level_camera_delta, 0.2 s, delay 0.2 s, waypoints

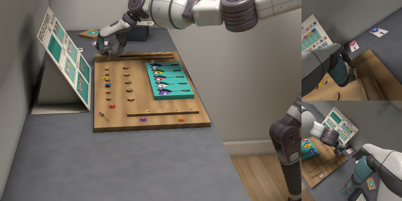R -13 413 2169, 0 100 0, -88 0 -47, 119, tips 21 -14 152, 30 130 154, 6 130 155. L -172 655 1975, -8 100 1, 99 7 12, 0, tips 24 -44 133, 28 -69 136, 9 -54 83. Camera 696, 0 40 92, 100 0 0

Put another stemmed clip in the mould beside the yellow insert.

R500500499500500500500 L590470450500557499501t500498499i500502498m500500500
